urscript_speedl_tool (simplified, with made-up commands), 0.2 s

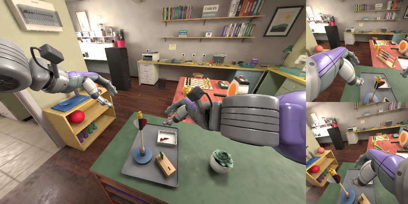R 53 236 279, -63 73 27, 35 -4 94, 34, tips 15 22 124, 24 71 125, 6 71 125, -10 40 66. L -147 175 310, 54 82 18, 12 13 -98, 51, tips 15 -14 125, 24 -79 125, 7 -79 125, -10 -40 66. Base. Camera 1312, 0 53 85, 100 0 0

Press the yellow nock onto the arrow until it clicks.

halt
